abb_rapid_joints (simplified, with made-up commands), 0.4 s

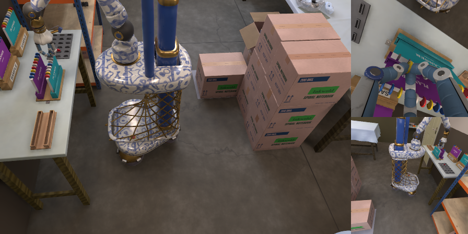R joints 23 19 26 117 -12 47 -80, 449 -3 933, -1 -1 -100, 0 100 -1, 0, tips 0 -9 145, 6 5 144, -4 5 145. Torso joints 512. Base. Camera -10 1170 1915, -12 -58 -80, -99 13 6
MoveAbsJ [22.6,18.6,25.9,117.0,-11.5,47.3,-80.2], v10, fine, tool0;
g_MoveTo 0.0;
Set_thumb [0.0,-9.0,145.0];
Set_index [5.5,4.7,144.2];
Set_middle [-4.4,4.7,144.6];
Set_torso [511.5];
Set_base [0.0,0.0,0.0];

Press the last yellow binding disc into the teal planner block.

MoveAbsJ [22.0,20.2,25.3,117.9,-12.7,44.9,-79.2], v40, fine, tool0;
g_MoveTo 38.8;
Set_thumb [0.0,19.7,124.3];
Set_index [-26.1,-15.6,111.5];
Set_middle [28.1,-15.8,110.7];
Set_base [0.1,0.0,0.0];
